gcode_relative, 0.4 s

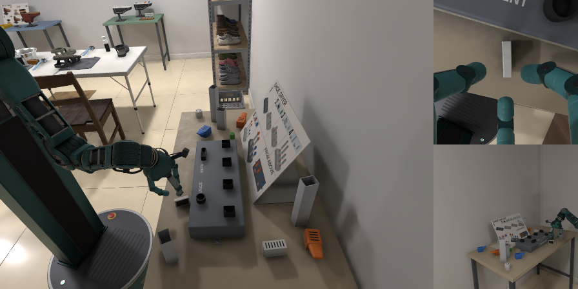R 512 30 85, 22 9 -97, 6 -99 -8, 39, tips 0 -31 152, 23 13 152, -22 13 152. Base. Camera 838 -426 689, -26 74 -62, 95 29 -6

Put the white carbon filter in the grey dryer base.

G91 G1 X1.7 Y-1.8 Z-7.0 A-1.2 B-0.4 C0.6 S22.0
M100 (thumb) 0.0 7.2 -0.6
M100 (index) -1.4 -0.8 -0.2
M100 (middle) 1.6 -1.0 -0.4
